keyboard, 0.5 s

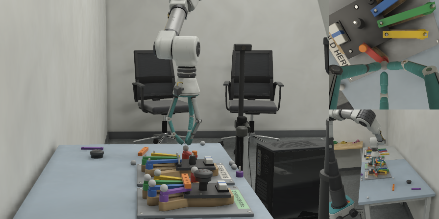R 68 367 1638, 0 100 0, -62 0 79, 12, tips 0 -13 199, 11 6 199, -10 6 199. Base. Camera 458, 0 16 99, 100 0 0

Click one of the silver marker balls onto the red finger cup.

> x12 thumb 0 8 0 index -7 -4 0 middle 7 -4 0
